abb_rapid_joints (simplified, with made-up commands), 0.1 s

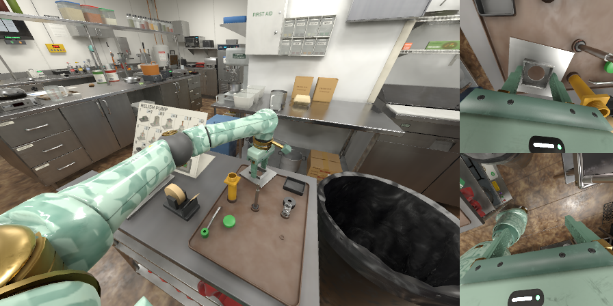R joints 19 136 -10 110 162 -93 35, 355 -446 297, 0 0 -100, 0 -100 0, 110. L joints 91 24 -77 62 117 -115 -28, 621 192 92, 1 0 -100, -97 23 -1, 54. Torso joints 292. Base. Head 31 34. Camera 160 46 496, 71 43 -56, 52 -85 0
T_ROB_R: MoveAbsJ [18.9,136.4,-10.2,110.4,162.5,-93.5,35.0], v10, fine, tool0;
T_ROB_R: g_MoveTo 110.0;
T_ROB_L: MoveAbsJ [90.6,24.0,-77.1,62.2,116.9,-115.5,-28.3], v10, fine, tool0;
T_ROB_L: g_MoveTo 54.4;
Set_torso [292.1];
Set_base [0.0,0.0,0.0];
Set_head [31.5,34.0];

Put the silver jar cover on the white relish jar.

T_ROB_R: MoveAbsJ [18.9,136.4,-10.2,110.5,162.3,-93.3,35.0], v10, fine, tool0;
T_ROB_L: MoveAbsJ [95.6,30.0,-78.8,66.9,123.9,-119.7,-23.2], v300, fine, tool0;
T_ROB_L: g_MoveTo 48.4;
Set_base [-0.1,0.0,0.0];
Set_head [31.3,34.0];
